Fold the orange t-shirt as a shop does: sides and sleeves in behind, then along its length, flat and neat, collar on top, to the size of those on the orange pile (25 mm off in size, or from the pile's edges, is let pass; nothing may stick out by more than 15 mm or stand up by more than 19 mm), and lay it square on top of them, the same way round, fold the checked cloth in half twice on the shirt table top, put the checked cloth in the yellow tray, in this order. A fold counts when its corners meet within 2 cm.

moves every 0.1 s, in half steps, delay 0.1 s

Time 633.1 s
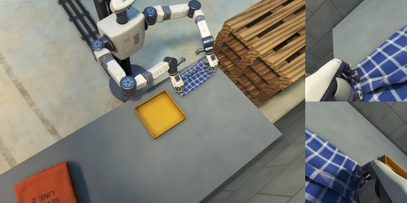C566 R553799408500600501557501418020t515533623i521567625m504568625r488564621l473566609e471746380 L613799448499600501443498582022t515471624i521434625m504435625r488439622l473437609e583751549

Rt500490501i500504500r500508500l500508500 L501504502t500508500i500493500m500493500l500488500
Rt500490501i500504500m500504500l500507500 Lt500507501m500493501r500490500
Rt500492500 Li500494501m499494501
Rt499494500i500502500m500504500 Li500495500m499495501l500498500
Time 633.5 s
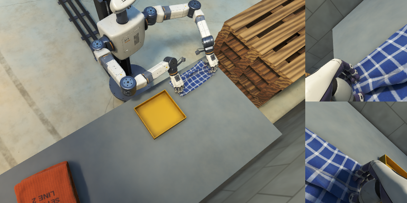C566 R553799409500600501557501418030t515525624i521571625m504569625r488571622l473573609e471746380 L613799448499600502443498582033t515478624i521430625m504429625r488430622l473426609e583751549

Ri500502500m500504501
Li500496500
R500502500 L502502499
R502498499t500503500i500499500m500501501r500495500l500495500 L502498499m500498501
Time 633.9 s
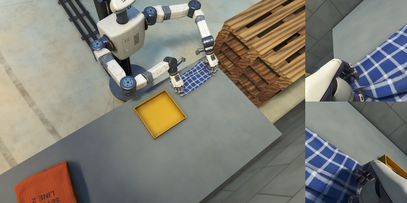C566 R553799409500600501557501418037t515520624i521572625m504572625r488572622l472574609e471746380 L613799448499600502443498582039t515480625i521426625m504426625r488427622l473425609e583751549

R502494499t501509499i500496499m500499500 L502496499i500500501
R502492499t501514498i500493499m500497500 L500492500i500501501
R500490500t501513498i500493499m500496499r500498500l500498500 L500490500i500503500m501500500
R500488500t499495501i500503501m500501500r500505500l500505500 L500488500m500502500
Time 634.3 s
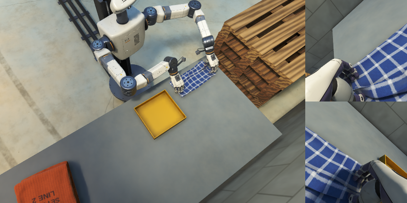C566 R553799408499600501557501418028t516527623i521569624m504571625r488568622l472570609e471745380 L613799448499600502443498582040t515480625i521425626m504425626r488427622l473425609e583750549

R500500500t499490502 L500500500
hold
hold
hold
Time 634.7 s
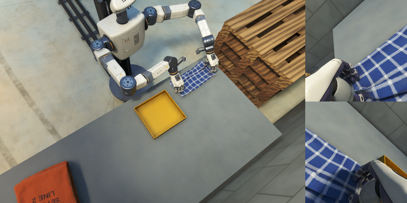C566 R553798408499600501557501418033t515523624i521571625m504572625r488572622l473574609e471745380 L613798448499600502443498582038t515480625i521427625m504427626r488427622l473425609e583750549

hold
R500500500503500501500 L500500500501500502500
R502500499505500504500 L502500499504500502500
R501498497508500505500 L501498497508500505500
R501496497509500507500 L501496497510500506500
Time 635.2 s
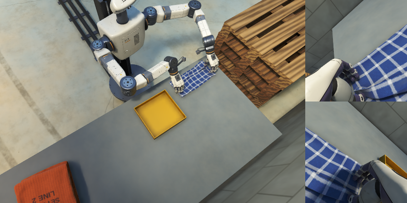C566 R553798408499600503557503418035t515522625i521572625m504572625r488573622l473575609e471745380 L613798448498600503443496582038t515480625i521427625m504427626r488427622l473425609e584750548

R501496497512500509500 L501496497511500507500
R502496496515500510500 L502496496514500508500
R502496496515500510500 L502496496515500510500
R501496495515500510500 L502496496516500511500
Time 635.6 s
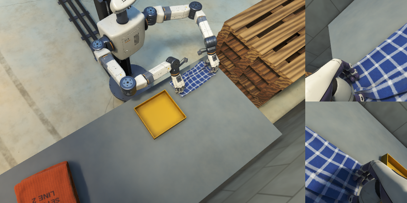C566 R553797408493599511556513418035t515522625i521572625m504572625r488573622l473575609e471746380 L613797448493599511444487582038t515480625i521427625m504427626r488427622l473425609e585749544

R502496496512500509500 L501496497513500511500
R502496499511500507500 L501496497510500508500
R502498499509500507500 L502496499508500505500
R502498499506500506500 L501498497506500503500
